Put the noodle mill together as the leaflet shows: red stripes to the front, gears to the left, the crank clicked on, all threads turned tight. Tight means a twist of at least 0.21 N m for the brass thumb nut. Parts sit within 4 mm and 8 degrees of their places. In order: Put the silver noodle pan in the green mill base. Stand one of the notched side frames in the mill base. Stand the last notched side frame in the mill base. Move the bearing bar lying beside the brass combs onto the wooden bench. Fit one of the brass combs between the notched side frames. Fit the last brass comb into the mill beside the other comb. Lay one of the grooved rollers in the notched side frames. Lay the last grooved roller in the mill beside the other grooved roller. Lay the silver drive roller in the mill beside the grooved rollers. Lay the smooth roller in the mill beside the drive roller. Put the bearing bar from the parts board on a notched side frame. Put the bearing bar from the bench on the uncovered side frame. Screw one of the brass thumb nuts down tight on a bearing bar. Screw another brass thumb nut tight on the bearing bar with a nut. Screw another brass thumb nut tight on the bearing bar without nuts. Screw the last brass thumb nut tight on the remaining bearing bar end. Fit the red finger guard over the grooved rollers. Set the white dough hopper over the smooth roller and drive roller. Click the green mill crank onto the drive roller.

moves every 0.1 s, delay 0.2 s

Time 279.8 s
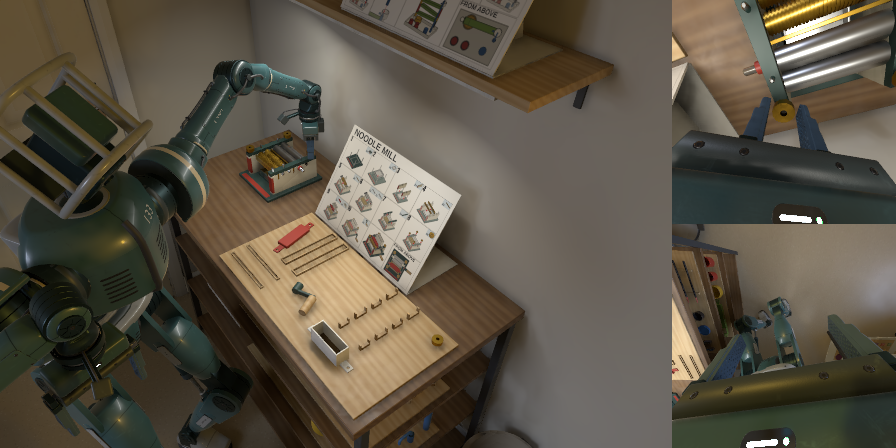C541 R411688358500600500439500421110e356660314 L476738610500600499488501599035e433649560

hold
hold
hold
L500500500500511500500
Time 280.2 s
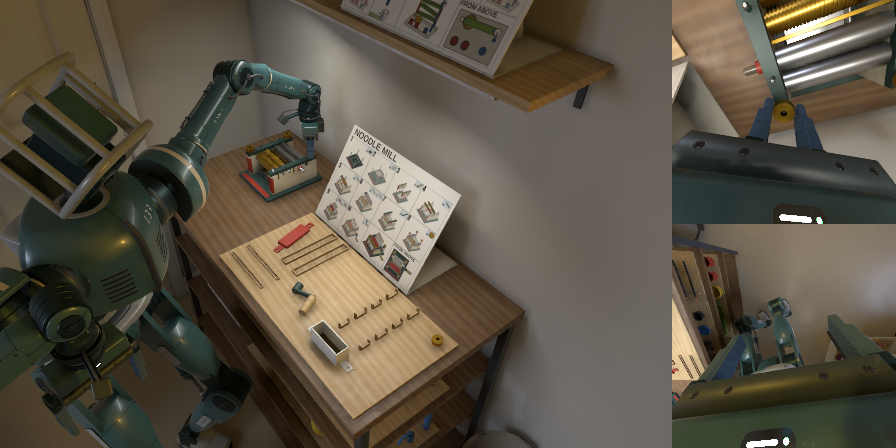C541 R411688358500600500439500421110e356660314 L476738610500600499488501599027e433649560

L500500500500530500500
L500500500500542499500
L500500500500546499500
L500500500500546499500
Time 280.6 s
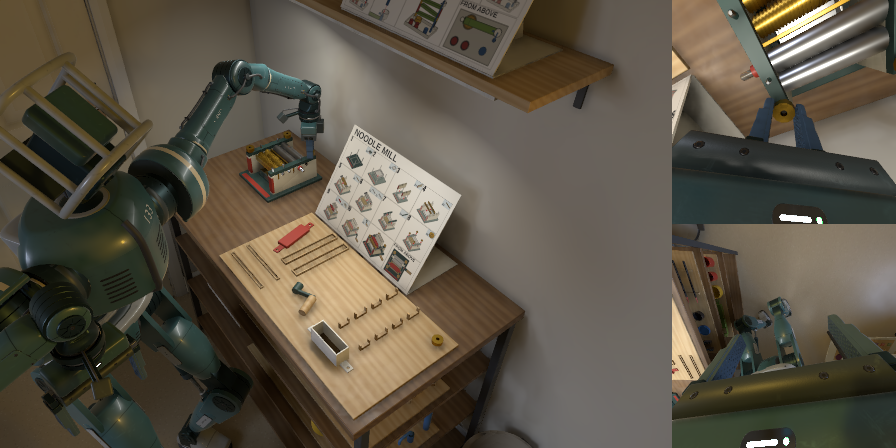C541 R411688359500600500439500421110e356660314 L476738610499600499509501600027e432649561

L500500500499546499500
L500500500499546499500
L500500500500547499500
L500500499500547499500
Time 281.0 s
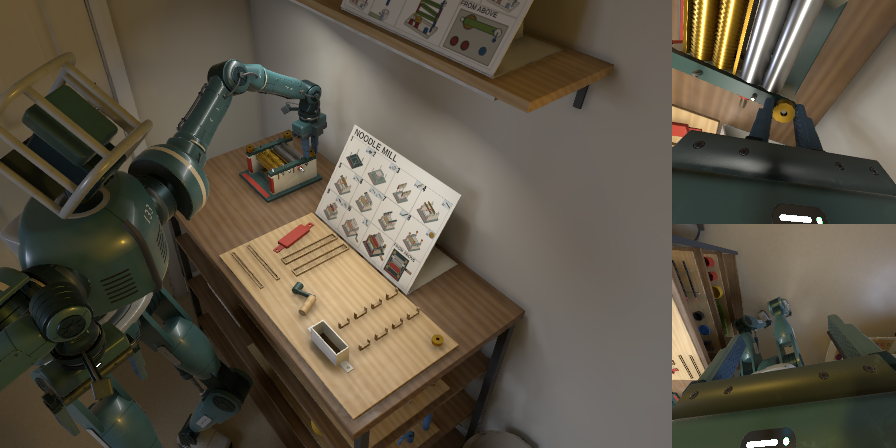C541 R411688358500600500439500421110e356660314 L476738610500600499571501570027e429651563

L500500499500546499500
L500500499500546499500
L500500499500547499500
L500500500499547499500
